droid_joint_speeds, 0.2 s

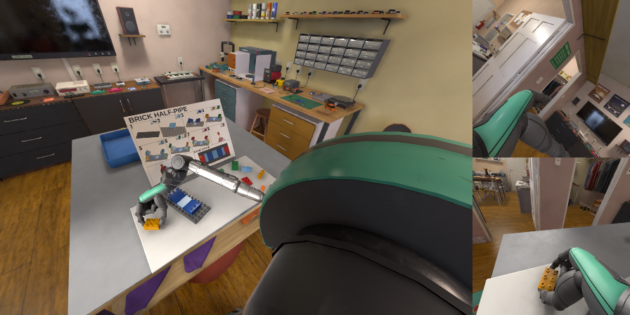R joints 25 31 -21 85 77 -75 -20, 469 -144 33, -35 38 -86, 74 67 -1, 26, tips 15 18 124, 15 75 125, 6 43 68, -10 40 60, -21 40 54. L joints -24 12 80 143 95 -53 50, 281 449 425, 84 -54 -2, -53 -82 -22, 96, tips 15 12 123, 21 -106 124, 4 -106 125, -13 -107 122, -28 -104 102. Torso joints 325. Base. Head -51 36. Camera 77 -68 554, 48 -63 -62, -78 -63 4

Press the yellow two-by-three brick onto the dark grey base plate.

[-0.14, 0.11, 0.14, 0.32, -0.13, 0.15, 0.49, 0.88, 0.000, 0.000, 0.000, 0.000, 0.000, 0.000, 0.000, 0.000, -0.009, 0.000, 0.005, -0.008, -0.002, 0.005, -0.006, 0.00, 0.00, 0.00, 0.00, 0.00, 0.00, 0.00, 0.00, 0.000, 0.000, 0.000, 0.000, 0.000, 0.000, 0.000, 0.000, 0.000, 0.000, 0.000, 0.000, 0.000, 0.000, 0.000, 0.000, 0.000, 0.000, 0.00, 0.00, 0.00]
